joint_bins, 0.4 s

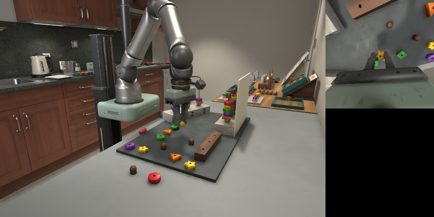R joints 6 33 -33 104 23 49 -32, 477 -260 61, 0 0 -100, -29 -96 0, 26. Torso joints 502. Base. Camera 761 -892 314, -47 84 -28, 87 49 -2

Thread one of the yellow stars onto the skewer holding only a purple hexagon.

97 83 116 153 99 141 147 54 128 128 128 128
